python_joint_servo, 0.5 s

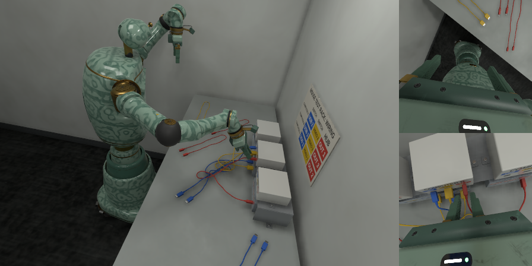R joints 106 63 -103 96 82 -74 83, 618 -423 128, 53 -20 -83, -36 -93 0, 23. L joints 140 31 -81 110 -93 130 -140, 334 105 393, 0 0 -100, 0 -100 0, 110. Torso joints 272. Base. Camera 215 -1102 793, 18 78 -60, 98 -18 7
right.servo_j([1.846, 1.106, -1.791, 1.670, 1.435, -1.293, 1.447])
right.gripper.move(0.023)
left.servo_j([2.449, 0.547, -1.415, 1.919, -1.631, 2.272, -2.446])
left.gripper.move(0.110)
torso.move(0.272)
base.move(0.000, 0.000, 0.000)

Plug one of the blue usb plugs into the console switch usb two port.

right.servo_j([2.020, 1.257, -1.729, 1.912, 1.857, -1.632, 1.370])
right.gripper.move(0.030)
